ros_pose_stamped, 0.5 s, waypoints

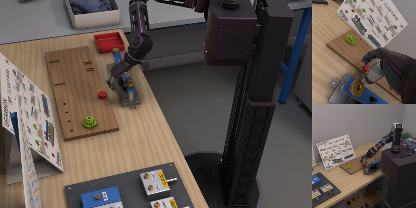R 462 59 103, -1 0 -100, 96 29 -1, 37, tips 6 19 103, 20 68 106, 5 68 106, -9 34 55, -18 33 50. Base. Camera 361 1374 1131, -3 -76 -65, -100 1 3
pose: {position: {x: 0.4622, y: 0.0586, z: 0.1027}, orientation: {x: -0.596, y: -0.803, z: 0.002, w: 0.002}}
gripper: {position: 0.0370}
thumb: {thumb_x: 0.0060, thumb_y: 0.0186, thumb_z: 0.1030}
index: {index_x: 0.0200, index_y: 0.0681, index_z: 0.1056}
middle: {middle_x: 0.0054, middle_y: 0.0682, middle_z: 0.1057}
ring: {ring_x: -0.0085, ring_y: 0.0343, ring_z: 0.0550}
little: {little_x: -0.0181, little_y: 0.0329, little_z: 0.0498}
base: {forward: 0.0000, left: 0.0000, turn_left: 0.000}

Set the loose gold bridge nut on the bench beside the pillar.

pose: {position: {x: 0.4199, y: 0.0411, z: 0.1067}, orientation: {x: -0.598, y: -0.802, z: 0.001, w: -0.003}}
gripper: {position: 0.0443}
thumb: {thumb_x: 0.0133, thumb_y: 0.0110, thumb_z: 0.1042}
index: {index_x: 0.0208, index_y: 0.0690, index_z: 0.1056}
middle: {middle_x: 0.0051, middle_y: 0.0688, middle_z: 0.1057}
ring: {ring_x: -0.0087, ring_y: 0.0342, ring_z: 0.0542}
little: {little_x: -0.0179, little_y: 0.0330, little_z: 0.0498}
base: {forward: -0.0001, left: 0.0001, turn_left: 0.000}
